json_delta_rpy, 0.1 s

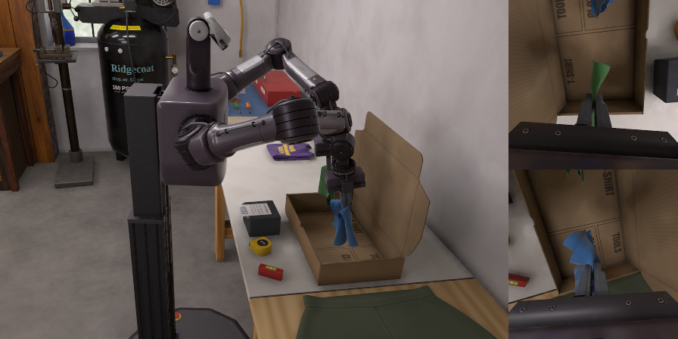R 512 -110 208, 19 8 -98, 98 4 20, 3. L 501 105 212, 11 -7 -99, -99 1 -11, 4. Base. Camera 194 -1315 902, 2 90 -43, 100 -1 4

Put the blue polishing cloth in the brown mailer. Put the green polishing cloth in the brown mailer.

{"right": {"position": {"x": 9.0, "y": -1.4, "z": -3.7}, "rotation": {"roll": 0.2, "pitch": -2.7, "yaw": 1.3}, "grip": 0.00}, "left": {"grip": 0.00}}
